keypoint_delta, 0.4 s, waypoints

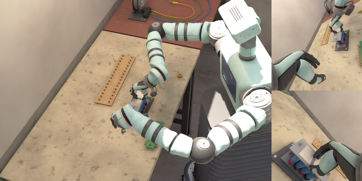R -44 1323 1244, -1 100 2, -93 -1 36, 24, tips 12 18 104, 17 51 102, 3 58 103. L -121 1228 986, 0 100 0, 56 0 -83, 30, tips 13 -18 104, 18 -61 106, 4 -60 106. Base. Camera 1422, -3 71 70, 100 5 0

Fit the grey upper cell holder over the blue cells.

R498505502512500495483499507t501493501i500518504m500512503 L498500502498500501504501494t500500500i500500500m500500500 B500500500
